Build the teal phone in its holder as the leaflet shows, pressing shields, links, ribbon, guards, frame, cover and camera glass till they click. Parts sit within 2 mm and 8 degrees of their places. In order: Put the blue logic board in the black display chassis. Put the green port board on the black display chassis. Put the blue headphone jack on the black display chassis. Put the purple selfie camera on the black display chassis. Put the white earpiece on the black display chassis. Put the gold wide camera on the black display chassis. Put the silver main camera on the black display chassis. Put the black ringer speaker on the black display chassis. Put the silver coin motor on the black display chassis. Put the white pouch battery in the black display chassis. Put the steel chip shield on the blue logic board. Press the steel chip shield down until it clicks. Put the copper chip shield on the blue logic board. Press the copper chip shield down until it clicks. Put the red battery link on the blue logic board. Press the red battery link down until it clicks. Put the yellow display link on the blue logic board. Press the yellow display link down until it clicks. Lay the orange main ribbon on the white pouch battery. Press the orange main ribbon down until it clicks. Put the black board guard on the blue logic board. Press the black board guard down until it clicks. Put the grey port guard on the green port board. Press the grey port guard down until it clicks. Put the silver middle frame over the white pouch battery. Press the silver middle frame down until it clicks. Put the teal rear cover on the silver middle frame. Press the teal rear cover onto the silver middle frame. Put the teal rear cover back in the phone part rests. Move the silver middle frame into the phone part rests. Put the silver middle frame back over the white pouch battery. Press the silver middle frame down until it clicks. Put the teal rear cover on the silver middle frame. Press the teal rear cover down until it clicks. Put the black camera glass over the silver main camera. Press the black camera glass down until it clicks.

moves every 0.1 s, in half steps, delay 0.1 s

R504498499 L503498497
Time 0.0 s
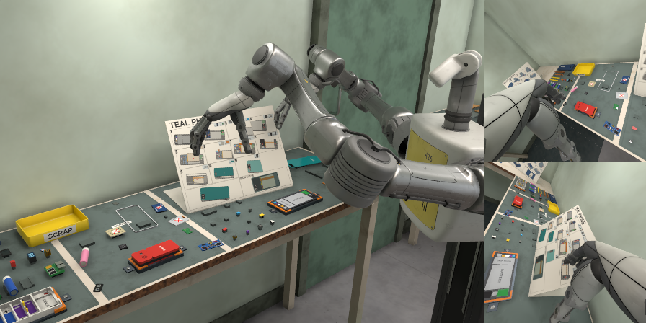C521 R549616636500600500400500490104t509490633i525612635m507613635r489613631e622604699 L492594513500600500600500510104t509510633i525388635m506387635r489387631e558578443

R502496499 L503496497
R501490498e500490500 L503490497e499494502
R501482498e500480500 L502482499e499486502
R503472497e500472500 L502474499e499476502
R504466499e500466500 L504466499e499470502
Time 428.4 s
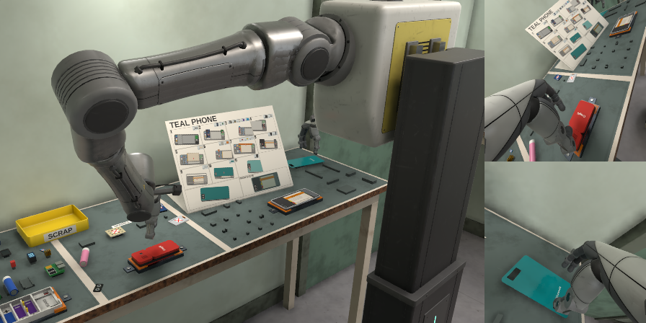C521 R570657690500600501454499589063t512511634i526591636m507591636r489543572e653566633 L444648503500600499508499400020t515475622i517424624m507453580r489457571e451538416

L459496456500508500500
L478498475
L488498489500502500500
L494498495
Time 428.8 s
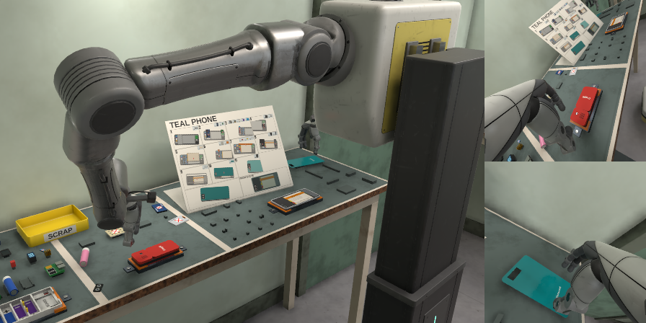C521 R570657690500600501454499589063t512511634i526591636m507591636r489543572e653566633 L437648497500600500504499400020t515475622i517424624m507453580r489457571e453538412

hold
hold
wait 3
R504498499 L504498499
L504500501
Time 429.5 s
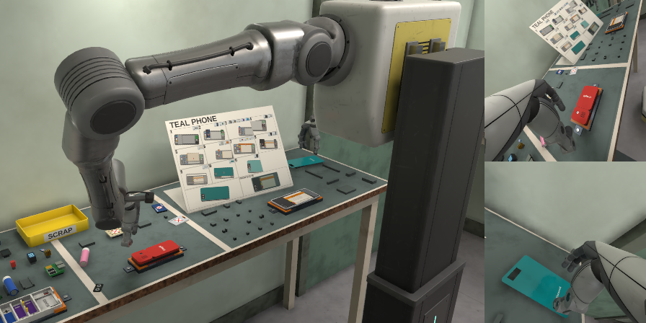C521 R570657690500600501454499589063t512511634i526591636m507591636r489543572e653566633 L437648497500600499504499400020t515475622i517424624m507453580r489457571e453538412

hold
hold
hold
R494508494
R484520488501500502500
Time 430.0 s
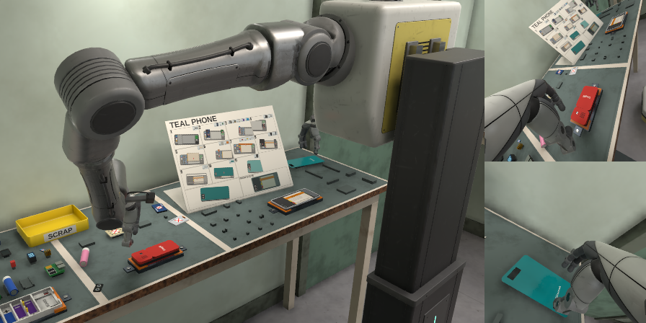C521 R569657690500600501454499589063t512511634i526591636m507591636r489543572e653566633 L437648497500600499504499400020t515475622i517424624m507453580r489457571e453538413

R476534482501498502500 L501498498
R471542482
R481536487
R492524494
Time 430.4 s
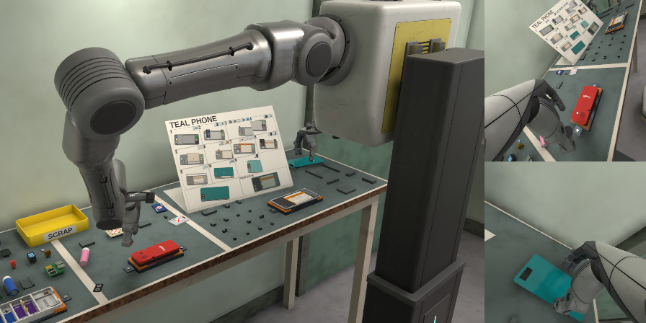C521 R564665687499600501453499588063t512511634i526591636m507591636r489543572e649574631 L437648497500600499504499400020t515475622i517424624m507453580r489457571e453538412

R502512499
R502506499
R502502499500498500500
Rm500500499 L502498499
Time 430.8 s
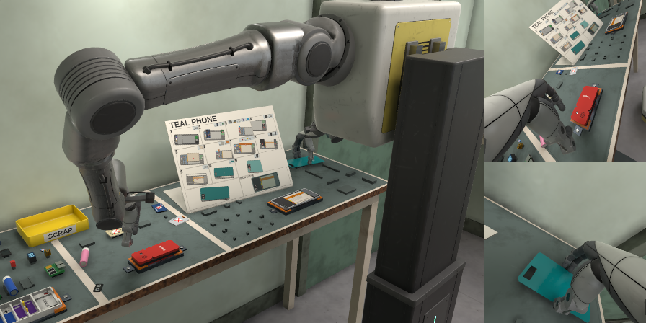C521 R564667687499600501452499588063t512511634i526591636m507591636r489543572e648575631 L437648496500600500504500400020t515475622i517424624m507453580r489457571e453538412

hold
hold
Rt500502500i500499500m500498500
Rt501505500i500496499m500495500
hold
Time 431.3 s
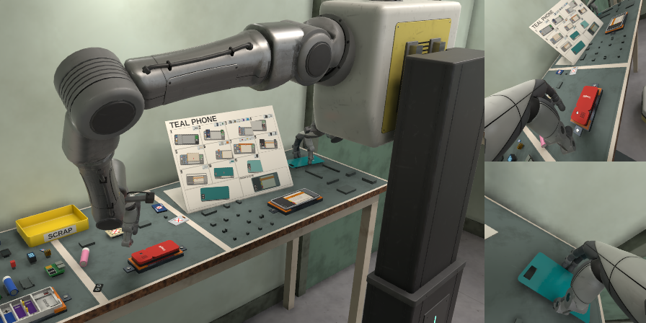C521 R564667687499600501452499588063t512511634i526591636m507590635r489543572e648575631 L437648497500600500504499400020t515475622i517424624m507453580r489457571e453538412

Ri500501500m500501500
Rt501505500
hold
Rt501505500
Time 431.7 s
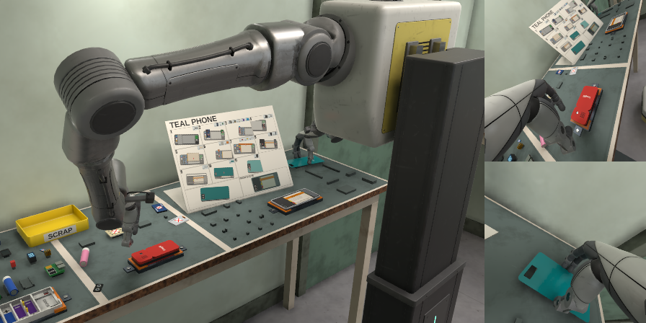C521 R564667687499600501452499588060t513515634i526591635m507590635r489543572e648575631 L437648497500600500504500400020t515475622i517424624m507453580r489457571e453538413

hold
hold
Rt501504500
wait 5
Rt500501500i500499500m500499500
Rt500506500i500497500m500497500r500500498
Rt500509499i500496500m500496500r500500497
Rt500509499r500500497
R502500499t500508499r500500497
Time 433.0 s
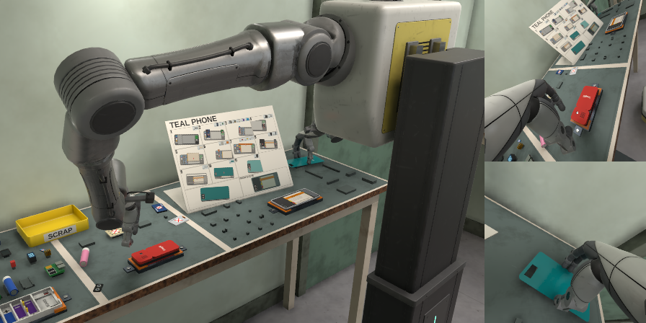C521 R564667687499600501452499588057t513516634i526589635m507590635r489543569e648575631 L437648497500600500504500400020t515475622i517424624m507453580r489457571e453538413

R502496499t500508499r500500497
R502490499t500508499r500500497
R501482498t500507499r500500497
R505472494
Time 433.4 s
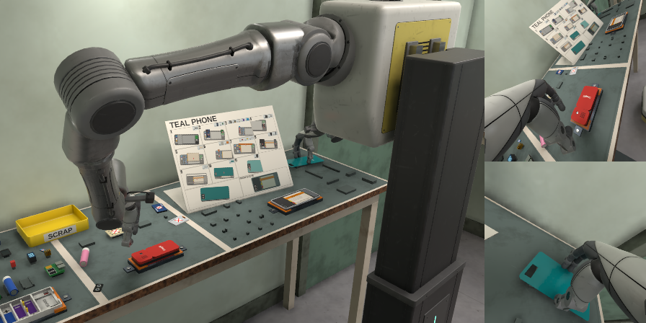C521 R564666687499600501452499588056t513517634i526589636m507591636r489543566e649574631 L437648497500600499504499400020t515475622i517424624m507453580r489457571e453538412

R510466491501498502500t500507499r500501497
R525472473500494500500e532472503
R542484452500490500500e548472494
R561494431500486500500t500507499r500501498
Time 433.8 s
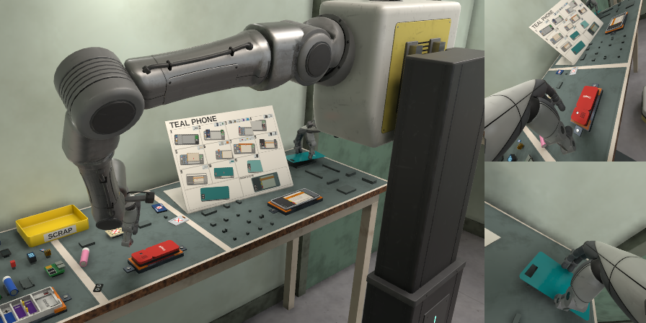C521 R567660683499600502450498586056t513517634i526589636m507591636r489544563e656568631 L437648497500600499504499400020t515475622i517424624m507453580r489457571e453538412

R570498420500484500500
R570500414498482501500
R560500409498482501500t500507499r500501499
R529500403498488499500e540492475
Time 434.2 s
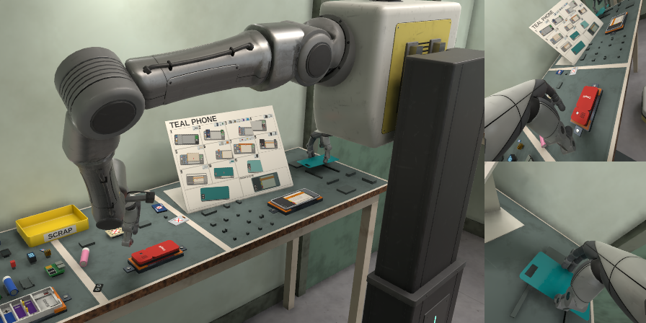C521 R580659667499600502440498580056t513517634i526589636m507591636r489545561e671564624 L437648497500600500504500400020t515475622i517424624m507453580r489457571e453538412

R492500398498492499500e514510485
R463500398e493528492
R451502402e481544491
R446500404e472554490
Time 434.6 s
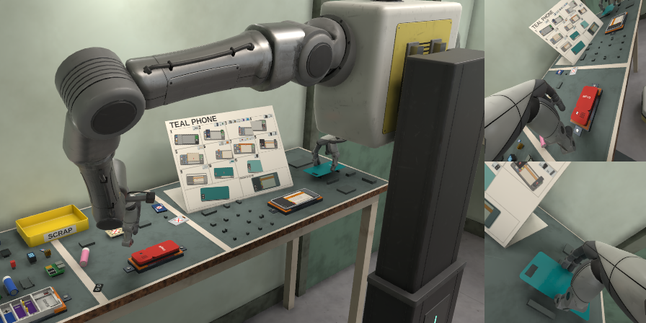C521 R577659647499600501436499577056t513517634i526589636m507591636r489546560e671569621 L437648497500600499504499400020t515475622i517424624m507453580r489457571e453538413

R447500403e467558489
R447498403e462560486
R446498404e457564484
R446498404e452568479
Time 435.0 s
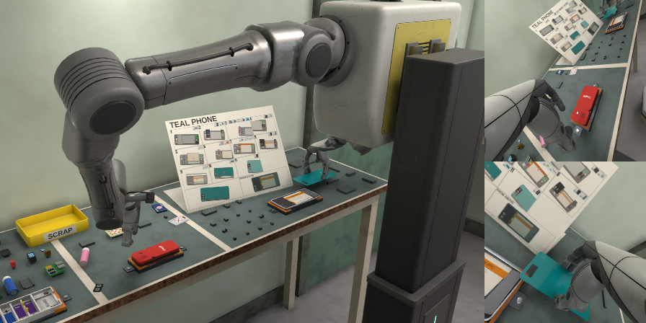C521 R566660627499600501436499577056t513517634i526589636m507591636r489546560e664581618 L437648497500600499504499400020t515475622i517424624m507453580r489457571e453538413

R446500404e448570474
R446500404498500501500e443572469
R449500407e440568468
R461500426e449554472
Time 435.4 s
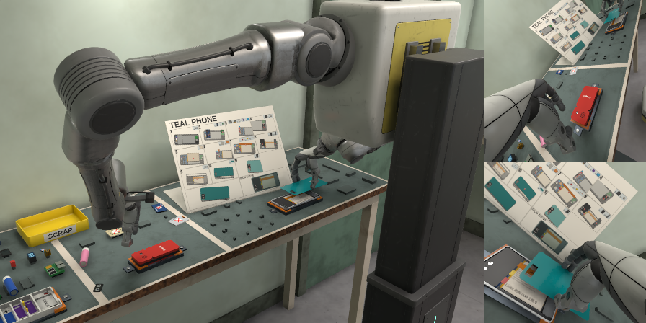C521 R554660608499600500436499577056t513517634i526589636m507591636r489546560e653596612 L437648497500600499504499400020t515475622i517424624m507453580r489457571e453538413

R474500449e464536478
R487504471e477520486
R493506485
R498504494
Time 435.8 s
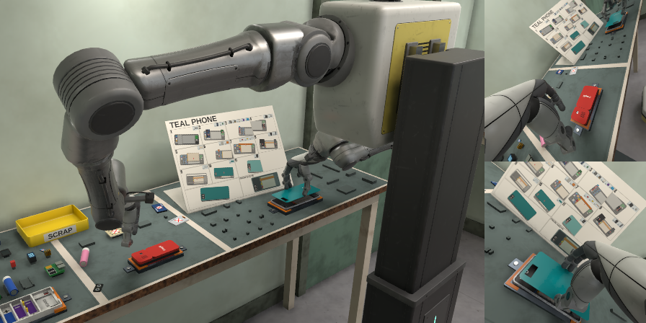C521 R548660598499600500436499577056t513517634i526589636m507591636r489546560e648601609 L437648497500600500504500400020t515475622i517424624m507453580r489457571e453538413

R502502499
hold
hold
hold
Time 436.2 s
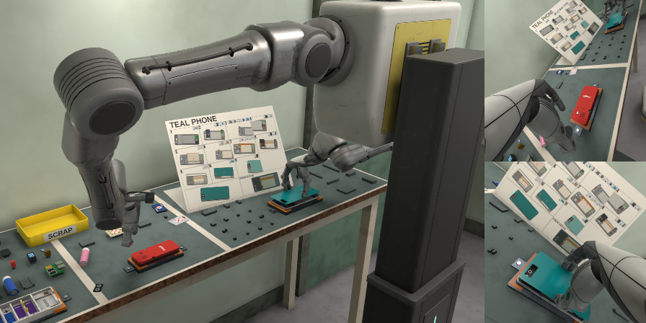C521 R548661598499600500436499577056t513517634i526589636m507591636r489546560e648602608 L437648497500600500504500400020t515475622i517424624m507453580r489457571e453538413

R502500499
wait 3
R504502499t500511499i499496500m500493499
R505504496501498502500t500512499
R503508497t500512499
R504510499t501512499
R502508499t501512499
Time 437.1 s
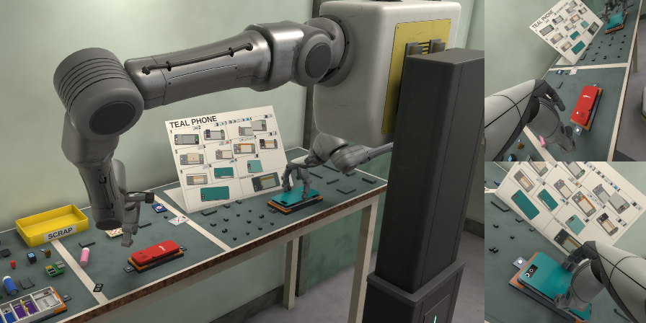C521 R548662597499600500436499576056t513518634i525588636m507591636r489546560e648602608 L437648497500600500504500400020t515475622i517424624m507453580r489457571e453538413

R502506499t501512498
R502504499t501512498
Rt501512498
Rt500508499i500497500m500494499r500500502
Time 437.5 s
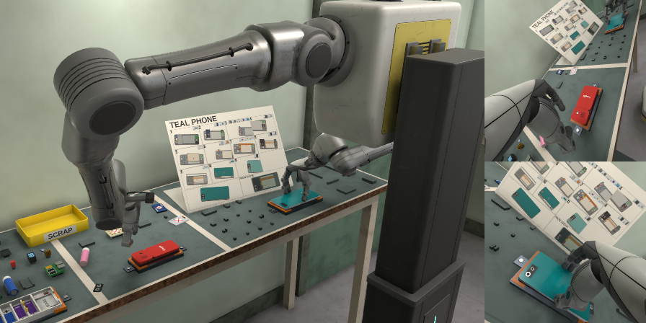C521 R548663597499600500436499576056t513517634i525588636m507591636r489546560e648602607 L437648497500600500504500400020t515475622i517424624m507453580r489457571e453538413

Rt500501500i500499500m500497500r500498506
Rt499496500i500501500m500498500r500497508
Rt499495500r500498508
Rt499494500r500499506
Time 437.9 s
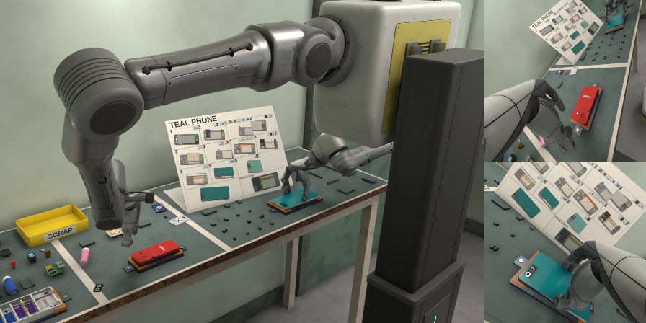C521 R548663597498600500436499576057t513515634i525588636m507589636r489543568e648602607 L437648497500600500504500400020t515475622i517424624m507453580r489457571e453538413

Rr500500503
R504496499t499496500
R504492499500502500500t500501500i500499500
R501492502502510499500t501505500i500495500
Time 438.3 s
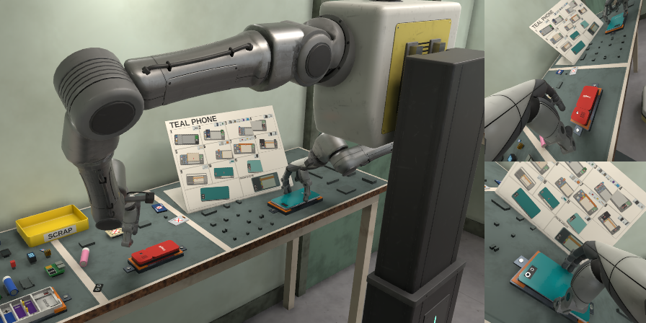C521 R548663597499600500436499577062t512511634i525589636m507590636r489543571e648602607 L437648497500600500504500400020t515475622i517424624m507453580r489457571e453538413

R499494502502518499500t501504500
Rt501504500i500495500
R502498499500506500500t501504500
R502502499t500504499i500498499m500497499
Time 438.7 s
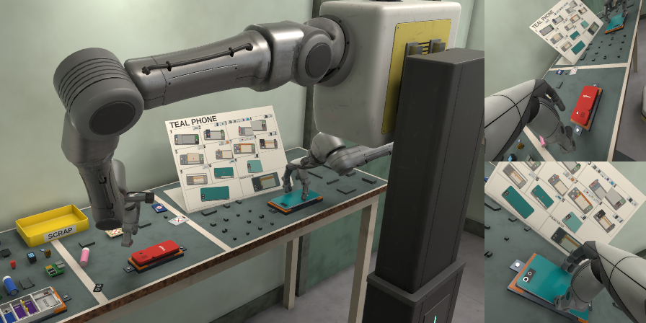C521 R548662597499600501443499582053t513516634i525583636m507589636r489543571e647605605 L437648496500600500504500400020t515475622i517424624m507453580r489457571e453538413

R502506501t500501500i500499500m500498500
R502510501t500501500m500495500
R502510499m500499500
R502514499t500506499i500497499m500498499r500500499
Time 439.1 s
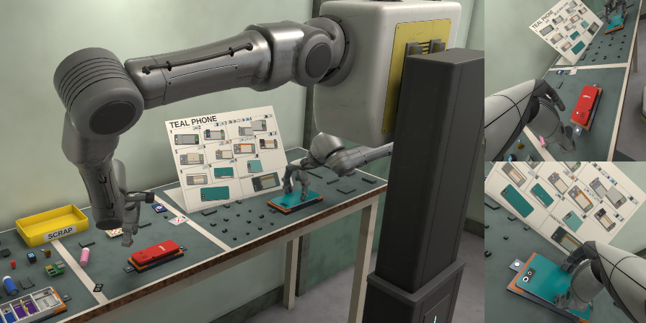C521 R548663598499600501443499582049t513518634i525582636m507585635r489543571e647605604 L437648496500600500504500400020t515475622i517424624m507453580r489457571e453538413

R502520499t501511499i500495499m500496499r500500497
R504524499t501514498i500494499m500495499e496502499
R502528499t501513499r500500497
R502530501t501513499m500497500r500500497
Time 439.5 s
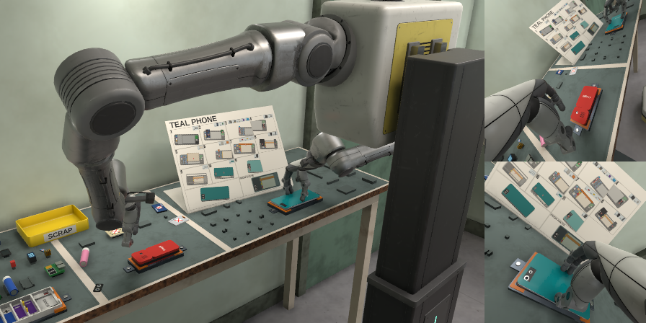C521 R548664597499600500442499582044t514520633i525580635m507581634r489543568e646604605 L437648496500600500504500400020t515475622i517424624m507453580r489457571e453538413

R502534501t500510499i500498500m500499500r500500497
Rt500507500m500501501r500500497
R504532501t500506500i500500501r500501497
R504522501t500504501m500503501
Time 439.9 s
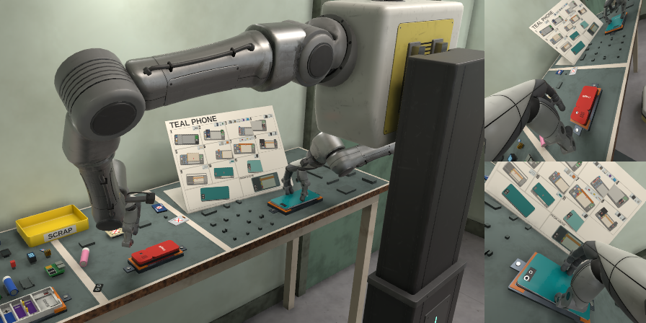C521 R548664597499600500442500582044t514520633i525580635m507580634r489543564e646604605 L438648496500600500504500400020t515475622i517424624m507453580r489457571e453538413

R504512501i500501501r500502499
R502506501t500502500r500501501
R502502501502500499500i500502500r500500503
R503496503497492497500r500499503
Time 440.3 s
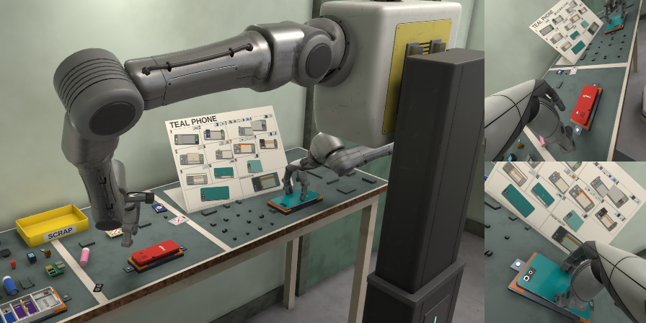C521 R548663597500600500442500581044t514521634i525580635m507582635r489545565e646605605 L437648497500600500504500400020t515475622i517424624m507453580r489457571e453538413

R500490508492484494500t500501500r500499503
R495492516492488494500t500498500i500502500r500499506
R489496520
R491498513
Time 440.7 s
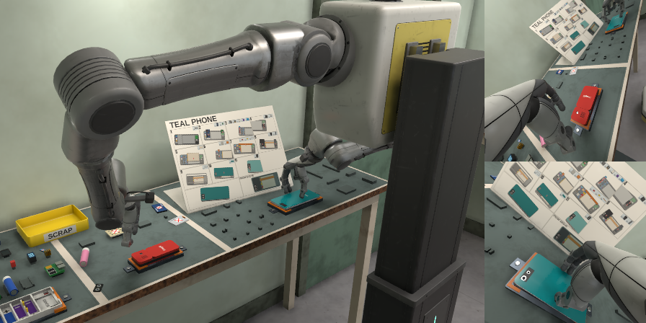C521 R546662600504600495437506577046t514520634i525582635m507583635r489543571e645601610 L437648497500600499504499400020t515475622i517424624m507453580r489457571e453538413

R497498505
hold
hold
hold
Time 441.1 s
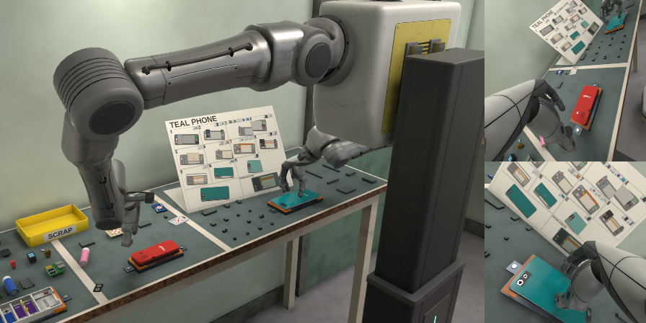C521 R546662601503600496437506577047t513519634i525582635m507583635r489543572e645601610 L437648497500600500504500400020t515475622i517424624m507453580r489457571e453538413

hold
R502502501
hold
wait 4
R502504499e495496506
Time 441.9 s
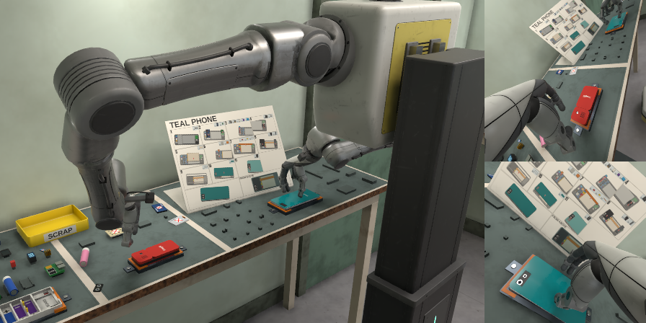C521 R546663601503600496437506577047t513519634i525582635m507583635r489543572e645601610 L437648497500600500504500400020t515475622i517424624m507453580r489457571e453538413

R502508499
R504506499
R507502496
R510500493
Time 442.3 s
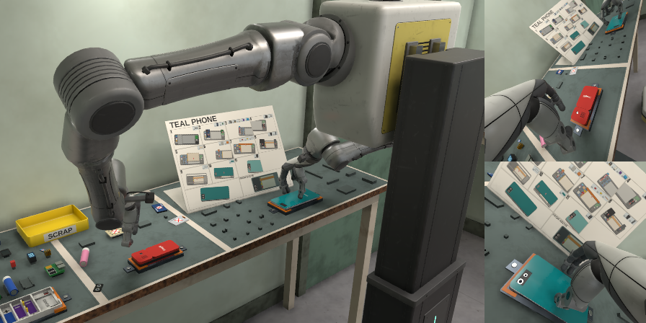C521 R546664601503600496437506577047t513519634i525582635m507583635r489543572e645601610 L437648497500600500504500400020t515475622i517424624m507453580r489457571e453538413

R510500491
R510500491
R510500491
R508500493
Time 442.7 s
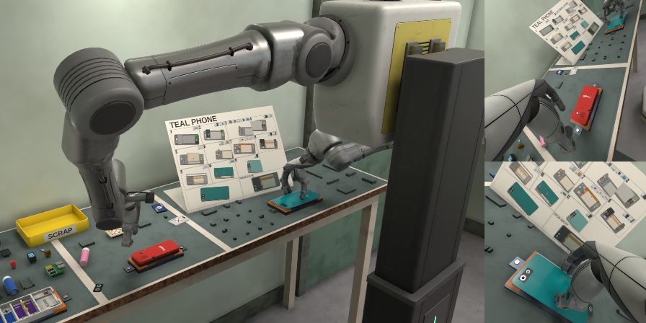C521 R547664599503600496437505577048t513519634i525583635m507584635r489543572e646601609 L437648497500600500504500400020t515475622i517424624m507453580r489457571e453538413

R507500496i501500500
R505494496m500497499
R505488496m500496499
R504482499502500499500m500495499
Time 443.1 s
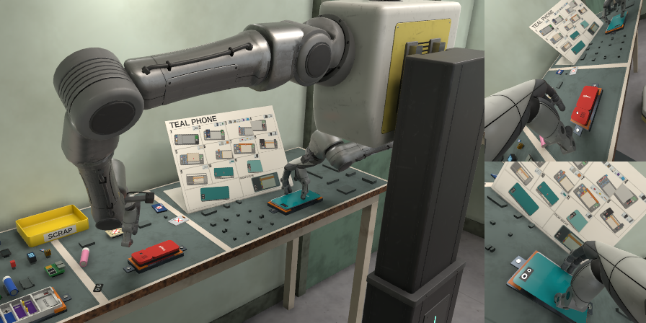C521 R548663598503600496437505577050t513519634i526584635m507586636r489543572e646601609 L437648497500600500504499400020t515475622i517424624m507453580r489457571e453538413

R506482498502498501500i500498500m500494499
R511484503503498503500m500494499
R519490507504500505500m500494499
R519496507i499500500m500494499
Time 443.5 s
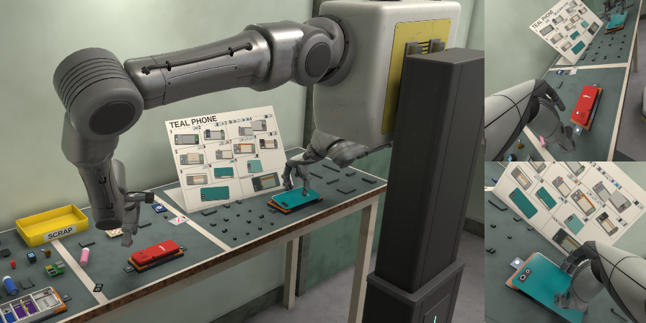C521 R549660599502600498436503577046t513519634i526582635m507581635r489543572e649600609 L437648497500600500504500400020t515475622i517424624m507453580r489457571e453538413

R514500506502500501500m500500501
Rm500503501
hold
hold
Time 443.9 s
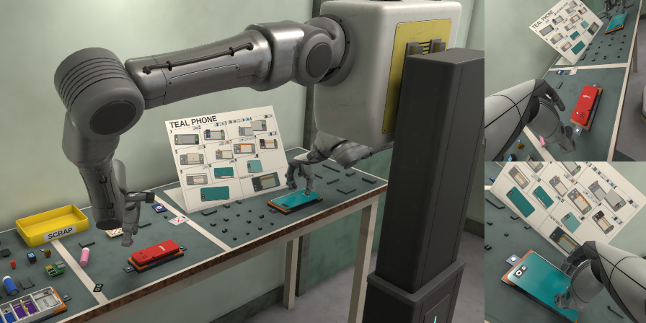C521 R551660600501600499436501577047t513519634i525582635m507582636r489543572e650600609 L437648497500600500504500400020t515475622i517424624m507453580r489457571e453538413

hold
hold
R500500494502502501500t499496501i500504500m500504500
R495504489503502503500t499493500i500507500m500507500
R491510484503502503500t499493500i500507500m500508500e486514490
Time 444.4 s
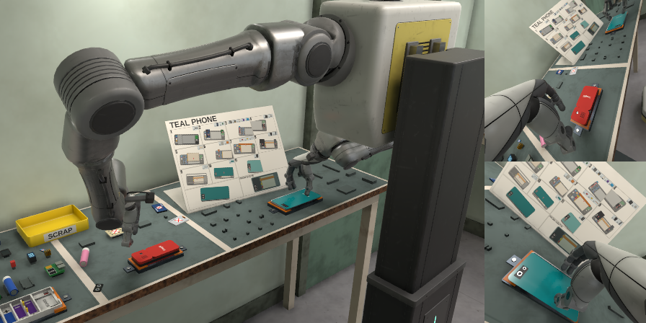C521 R550660599500600500437500578054t513516634i525586635m507586636r489543572e650601608 L437648497500600500504500400020t515475622i517424624m507453580r489457571e453538413

R488514483t499495500e484516490
R492516488502500501500m500502500e489512491
R499514496501500502500e498508492
R504510499e501502498
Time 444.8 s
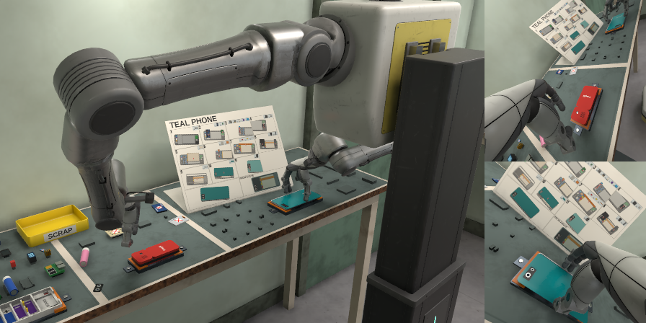C521 R548664597499600501437498578063t512511634i525590635m507591636r489543572e648603606 L437648497500600500504500400020t515475622i517424624m507453580r489457571e453538413

R504506499501500502500
hold
hold
Rt500502500i500498500m500498500
Rt501505500i500495500m500495500
